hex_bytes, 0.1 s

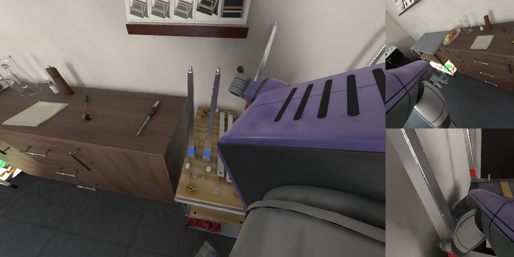R 302 361 574, 11 74 66, 99 0 -17, 21, tips 15 28 124, 24 64 125, 7 64 126, -10 43 56. L -518 -60 -179, 0 100 0, 77 0 -64, 96, tips 15 12 123, 21 -106 124, 4 -106 125, -13 -107 122. Base. Head -50 45. Camera 520, 0 71 71, 100 0 0

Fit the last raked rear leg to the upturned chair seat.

7F280880F800800800EF4800800800800800800800800800800800800800800800800800800000800800800800800800800800800800800800800800800800800
